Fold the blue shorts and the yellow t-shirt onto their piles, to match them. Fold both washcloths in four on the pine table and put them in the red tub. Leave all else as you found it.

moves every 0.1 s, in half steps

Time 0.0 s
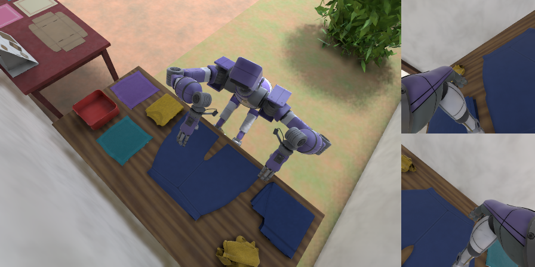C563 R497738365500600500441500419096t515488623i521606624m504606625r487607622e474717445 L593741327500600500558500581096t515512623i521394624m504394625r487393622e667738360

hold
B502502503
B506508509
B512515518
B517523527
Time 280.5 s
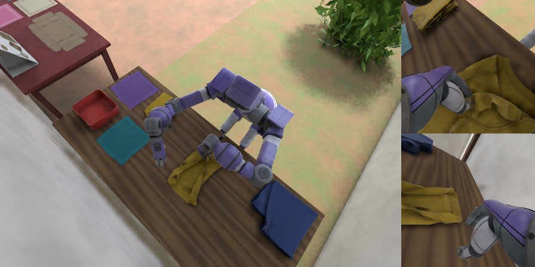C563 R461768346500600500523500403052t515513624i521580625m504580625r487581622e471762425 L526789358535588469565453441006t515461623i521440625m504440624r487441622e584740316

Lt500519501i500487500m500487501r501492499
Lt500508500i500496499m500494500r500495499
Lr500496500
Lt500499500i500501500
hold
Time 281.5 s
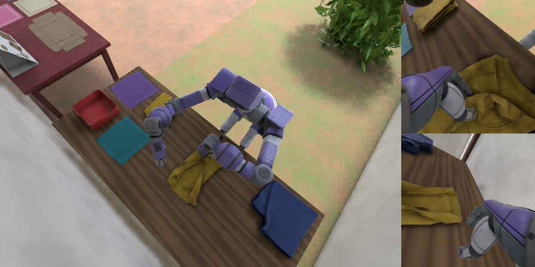C563 R461768346500600500523500403052t515513624i521580625m504580625r487581622e471762425 L527788358535588469566453441033t515477624i521429625m504429625r487428622e584740316

L502498501
L502498501
L502496501
hold
hold
hold
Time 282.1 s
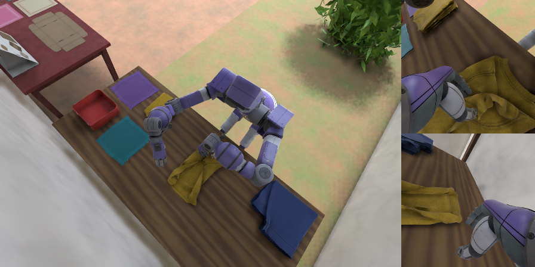C563 R461768346500600500523500403052t515513624i521580625m504580625r487581622e471762425 L527787358535588469565453441033t515477624i521429625m504429625r487428622e585739316

L491478510t500506500i500494500m500494500r500494500
L480456517500498500500t500509500i500491500m500491500r500491500
L481450515499494502500
L485454508503490505500t500505500
L487466488503482509500
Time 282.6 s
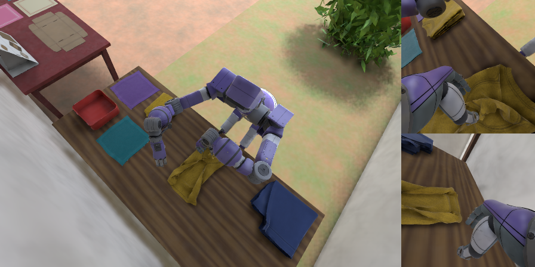C563 R461768346500600500523500403052t515513624i521580625m504580625r487581622e471762425 L523778361535589471569454443050t515486624i521420625m504420625r487420622e581734318

L488476469505474512500m500499500
L489482453507470512500
L486486442507470512500e542498483
L483488432506470514500
L481490430506472514500
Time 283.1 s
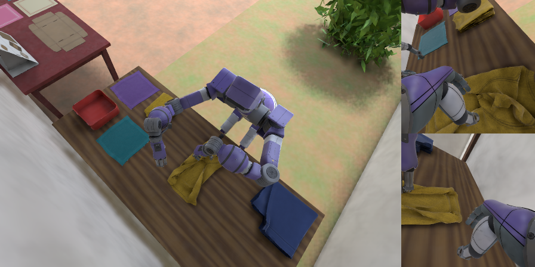C563 R461768346500600500523500403052t515513624i521580625m504580625r487581622e471762425 L519773349530594485586466462052t515487624i521420625m504420625r487420622e590734314

L482492426506472514500
L483496424506470514500
L483498430504470514500
L485498439503470511500
R500500500 L488500442501470511500e520502496
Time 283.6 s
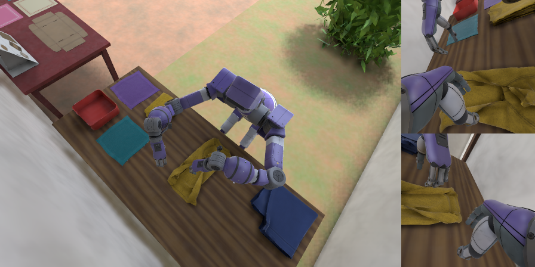C563 R461768346500600500523500403052t515513624i521580625m504580625r487581622e471762425 L514772330521598497597479487052t515487624i521420625m504420625r487420622e598737312

L489504445497470510500e518498497
L490504443497468510500e518500497
L490506443497468512500e518502497
L490510443497468510500
L490512443497468510500
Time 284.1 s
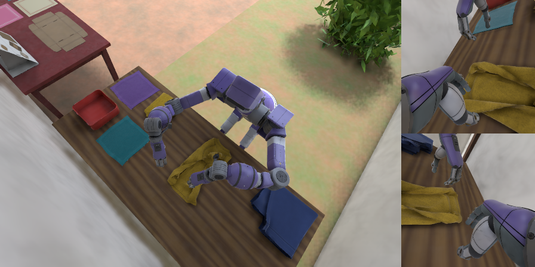C563 R461768346500600500523500403052t515513624i521580625m504580625r487581622e471762425 L511773314512599500598488516052t515487624i521420625m504420625r487420622e602737311

L489514447497470510500
L489514447497470510500
L489516447497468510500
L490522449497468510500
L487532452498470508500
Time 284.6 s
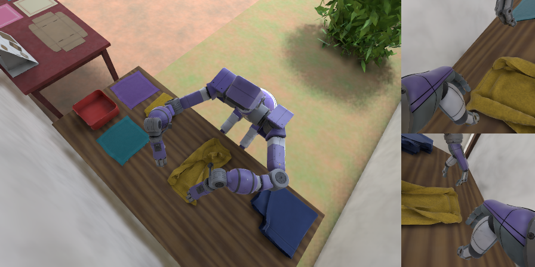C563 R461768346500600500523500403052t515513624i521580625m504580625r487581622e471762425 L508778300503600501589497545052t515487624i521420625m504420625r487420622e603741311

L486540454498472506500
L487542465499480504500
L492540477498486501500
L497524489
hold
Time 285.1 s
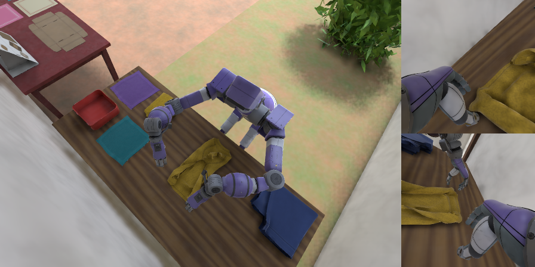C563 R461768346500600500523500403052t515513624i521580625m504580625r487581622e471762425 L505787291500600500581500559052t515487624i521420625m504420625r487420622e600745311

L500500500500500500500
hold
hold
L499504502e500494500
L497510503
L499516504
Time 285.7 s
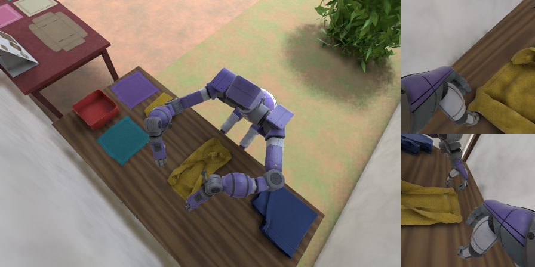C563 R461768346500600500523500403052t515513624i521580625m504580625r487581622e471762425 L505789292500600500581500559052t515487624i521420625m504420625r487420622e600745311

L498522506
L499518504
L499514502
L499506502501498502500
L500502500
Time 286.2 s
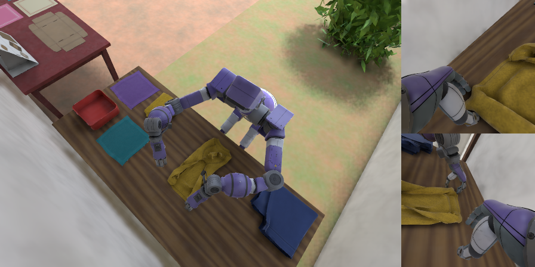C563 R461768346500600500523500403052t515513624i521580625m504580625r487581622e471762425 L505792293499600500580500560052t515487624i521420625m504420625r487420622e600747311

L500500500500500500500
hold
hold
L500502500
L500506500
L500508500
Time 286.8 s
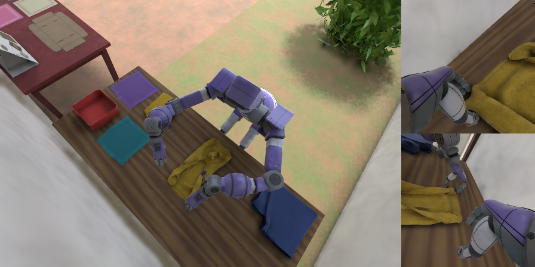C563 R461768346500600500523500403052t515513624i521580625m504580625r487581622e471762425 L505793293500600500580500560052t515487624i521420625m504420625r487420622e600747311

L500506500
L500506500
L500508500
L500508500
L500508500
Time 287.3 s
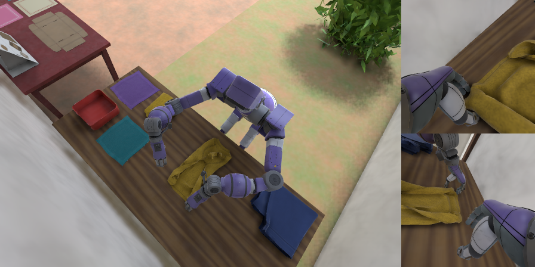C563 R461768346500600500523500403052t515513624i521580625m504580625r487581622e471762425 L505795293500600500580500560052t515487624i521420625m504420625r487420622e600748311

L500508500
Li500499500
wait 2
Lt500495500i500505500m500505500r500505500
hold
Lr500505500
Lt500495500i500505500m500504500r500506500
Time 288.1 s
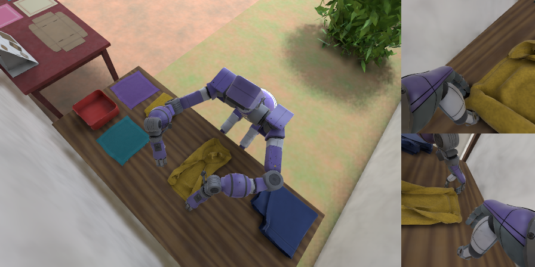C563 R461768346500600500523500403052t515513624i521580625m504580625r487581622e471762425 L505795293500600500580500560047t515486624i521423625m504424625r487424622e600748311

Lt500495500i500505500m500504500
Lm500504500r500506500
L501510498t500495500i500505500m500504500r500506500
Lt500494500i500505500m500504500r500506500
Li500505500m500504500r500506500
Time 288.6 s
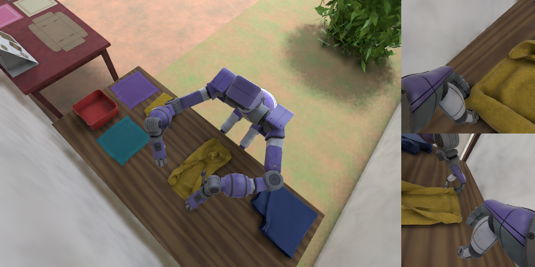C563 R461768346500600500523500403052t515513624i521580625m504580625r487581622e471762425 L505795293500600500580500560040t515484625i521428625m504430625r487433622e600748311

L500508500t500493500i500505500m500504501r500506500
Lt500493500i500506500m500504501r500506500
Lt500493500i500506500m500505500r500506500
Lt500492500i500506500m500506500r500506500
Lt500491500i500506500m500506500r500506500
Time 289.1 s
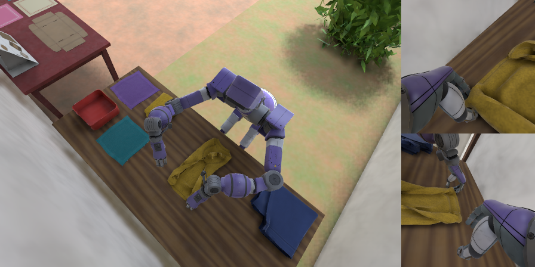C563 R461768346500600500523500403052t515513624i521580625m504580625r487581622e471762425 L505795293500600500580500560029t515480625i521436626m504437626r487442622e600748311

Lt500490499i500506500m500505500r500506500
L501510498t500489499i500506500m500506500r500506500
Lt501489499i500506500m500506500r500506499
L501508498t501491499i500507499m500506499r500505499
Lt501492499i500507499m500506499
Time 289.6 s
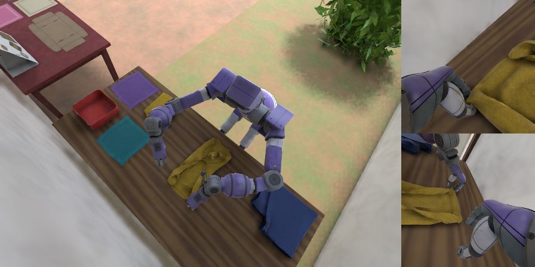C563 R461768346500600500523500403052t515513624i521580625m504580625r487581622e471762425 L504795293500600500580500560010t515470625i521443626m504446626r487451621e600748311

Lt500493500i500508499m500505500
Lm500505500
Lt500493500i500505499m500504500
L500510500t500491499
Lt500494498i500503499m500502499
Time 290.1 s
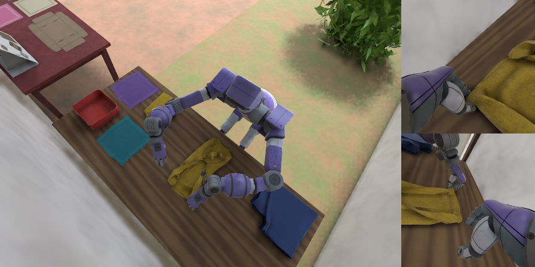C563 R461768346500600500523500403052t515513624i521580625m504580625r487581622e471762425 L505794293500600500580500560002t515467626i521450626m504451626r487453621e600748311

Lt501481494i499510496m500506497
L501510498t503469487i498517492m501510495
Lt505460481i497521489m501512493
hold
L500508500
hold
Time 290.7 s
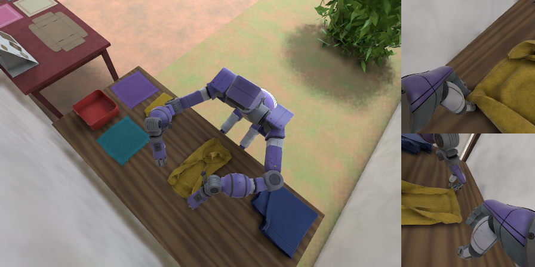C563 R461768346500600500523500403052t515513624i521580625m504580625r487581622e471762425 L505794293500600500580500560000t515465625i521450626m505451626r487453621e600748311

hold
hold
hold
hold
L500510500
hold
hold
L500508500
hold
hold
hold
hold
L500510500
hold
hold
hold
L500508500
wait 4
R498500501 L498498499499502498500
R497502503500502500500 L498488501497502497500
R493500508 L494474505493504496500i497522489
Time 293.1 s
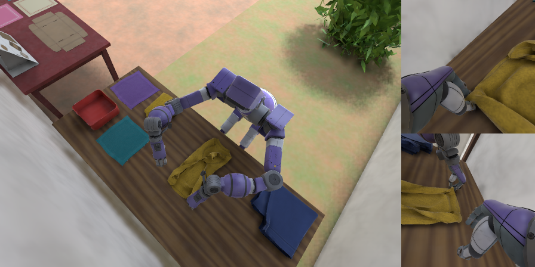C563 R461768346500600500522500402052t515513624i521580625m504580625r487581622e471762426 L504794293501600499581500559000t516465625i521450626m505451626r487453621e599748311

R494500513499504498500 L491466508491506495500
R492500519499508498500 L488468511490506493500
R491500522500510500500 L485476514486506490500
R490498526502510501500 L480480519484508489500
R491498531500512500500 L475484522484510489500
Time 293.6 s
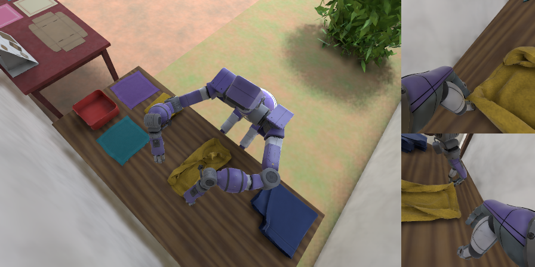C563 R459768351500600500515500401052t515513624i521580625m504580625r487581622e470763431 L501786296508599487584500554000t516465625i521450626m505451626r487453621e593743312

R491498531500514500500 L475490522484508491500
R493498531500514500500 L475498522484508491500
R493498531500514500500 L475504522482508490500
R495500532501514498500 L477506522482508490500
R495498530501512498500 L477510522484508491500e466488515
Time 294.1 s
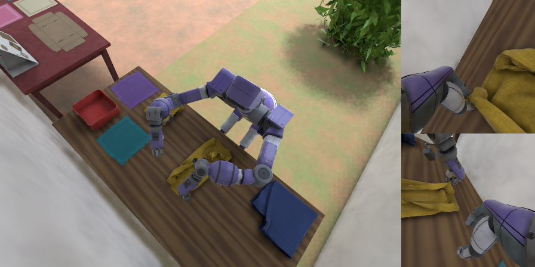C563 R457767360500600499502499400052t515513624i521580625m504580625r487581622e468765439 L495785301515595471588500547000t516465625i521450626m505451626r487453621e584741316

R497498530500512500500 L477514520484508491500e464492516
R498500529500514500500 L477520520485506494500
R498500529502514501500 L480526519487506494500
R498500522502510501500 L483522514491504495500
R498498514500506500500 L489518509495504496500
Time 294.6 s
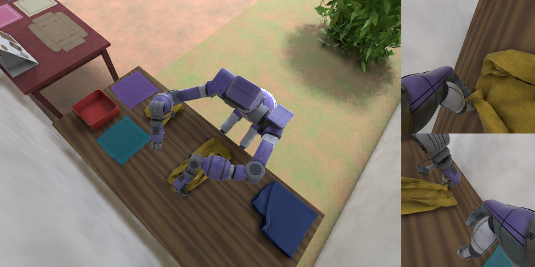C563 R456767367500600500490500400052t515513624i521580625m504580625r487581622e468767446 L489790305520589459591500542000t516465625i521450626m505451626r487453621e576741320

R500500506 L494510505498502499500
hold
R500500500
hold
hold
L503498497504498501500
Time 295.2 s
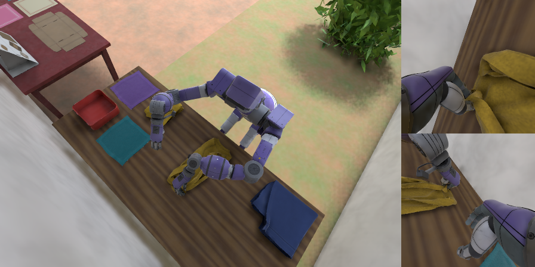C563 R456767368500600500489500401052t515513624i521580625m504580625r487581622e468767447 L488791306519589458591500541000t516465625i521450626m505451626r487453621e575742320

L506496493507496504500
L511496491512494508500
L514496487516492509500
L515498486519492508500
L512500487518494510500
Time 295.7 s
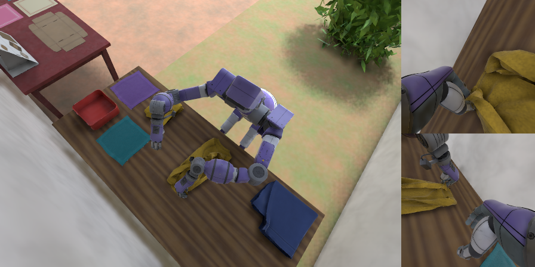C563 R456767368500600499489499401052t515513624i521580625m504580625r487581622e468767447 L492791303515595472588500547000t516465625i521450626m505451626r487453621e580743318

L512500487518494510500
L515502486518492510500
L517504486516492509500
L516504488516494509500
L511504491514496508500
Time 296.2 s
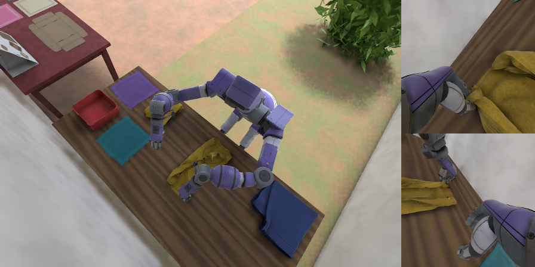C563 R456767368500600499489500401052t515513624i521580625m504580625r487581622e468767447 L495791301507599488585500553000t516465625i521450626m505451626r487453621e587746314

L507504492508496507500
L504502495e505496497
hold
hold
hold
Li497522490
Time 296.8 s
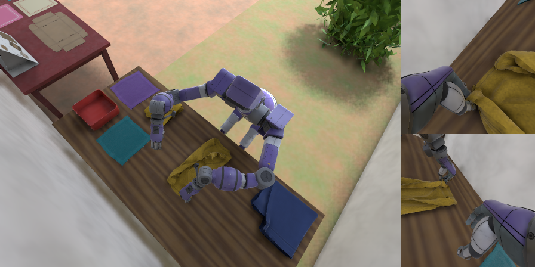C563 R456767368500600500489500401052t515513624i521580625m504580625r487581622e468767447 L496792300506599490584500554000t516465625i521450626m505451626r487453621e589746314

Lt502474489i499511495m499502497r499493502
Lt500499498i500490500m499489500r499483502
Lt499517500i500478501m499477501r499472502
Lt499521500i499475499m500475500r500482499
Lt499520500i499480499m500482499r502491498
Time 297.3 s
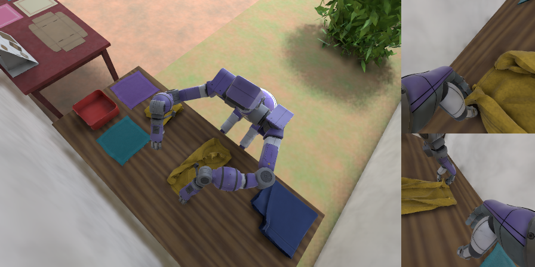C563 R456767368500600500489500401052t515513624i521580625m504580625r487581622e468767447 L496792300506599490584500554037t515480625i522428626m504427626r486428623e589746314

Lt500507499i499492499m500492499r501494498
Lm500499500
Lt500499500r500496500
hold
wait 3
L500498500
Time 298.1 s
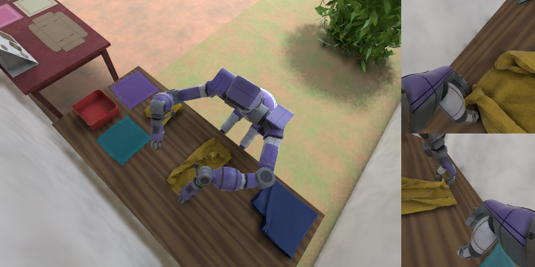C563 R456767368500600500489500401052t515513624i521580625m504580625r487581622e468767447 L496792300506599490584500554044t515483624i521424625m504424626r488423621e589746314

hold
L500498500
hold
L500498500
hold
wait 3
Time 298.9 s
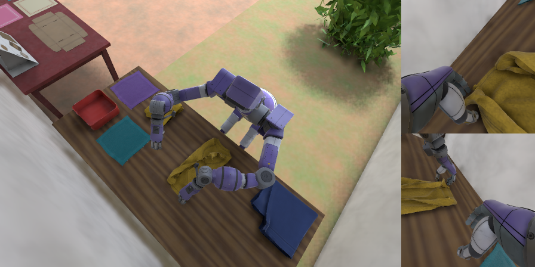C563 R456767368500600500489500401052t515513624i521580625m504580625r487581622e468767447 L496791300506599490584500554044t515483624i521424625m504424626r488423621e589746314

R507496498500504500500i500499500m500499500r500496500 L502480501504502501500
R514492494500508500500t501509499i500495500m500498500 L502458499
R527490487502510501500t500502500i500498500r500498500 L507446496506504502500
R537490482502512501500t500506500i500497500m500498500r500498500 L511442497508508502500
R545494476500516500500t501515497i500491499m500494499 L526446504507512504500
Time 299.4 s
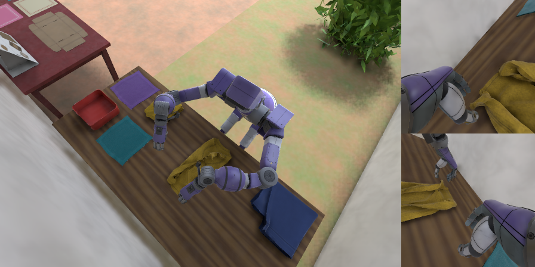C563 R461765366500600500482500402045t515518624i521577625m504579625r487578622e468766444 L497781299504600495586499551044t515483624i521424625m504424626r488423621e591742313

R555496470500520500500t500502500i500499500m500499500 L540454512507516504500
R562496466500520500500t500496500m500499500e500484471 L558466521508518502500e565488486
R565496463500518500500i500504501e498476470 L569474529506518502500e574490489
R557498469501514498500e500478471 L563482527506514502500
R540500476500510500500e499482481 L548492521504510501500
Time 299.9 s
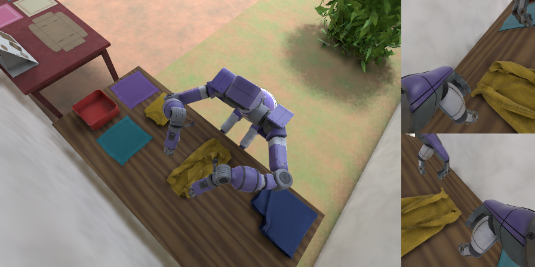C563 R477764357500600501465501406043t515518624i521576625m504576625r487577622e468762435 L512771305500600499593500537044t515483624i521424625m504424626r488423621e608739310

R520500487500506500500e498486493 L526500512
L508500507502502499500
R500500500
L498500499
B499500500
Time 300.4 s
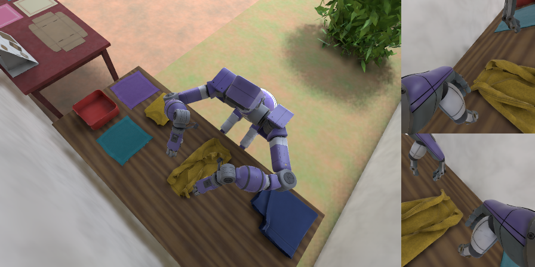C563 R480764355500600501463501407043t515518624i521576626m504576625r487577622e468760434 L515771307500600501594499535044t515483624i521424625m504424626r488423621e611739310

B492501500
B479502500
B464503500
B452504500
B445505500
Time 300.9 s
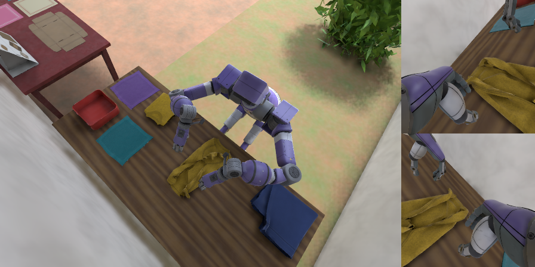C563 R490764365500600501463501407043t515518624i521576626m504576625r487577622e478760444 L525771317501600501594499535044t515483624i521424625m504424626r488423621e621739319

B441505500
B442505500
B448505500
B459504500
B472503500
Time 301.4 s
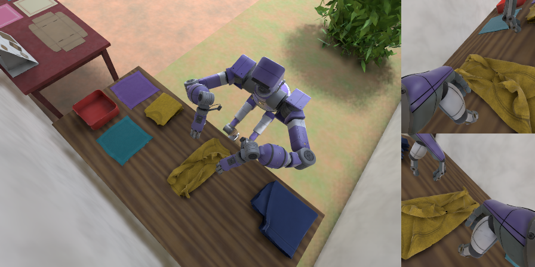C563 R512764385500600500463500407043t515518624i521576626m504576625r487577622e499760464 L547771337500600501594500535044t515483624i521424625m504424626r488423621e643739339

B487501500
L497504497
hold
hold
hold
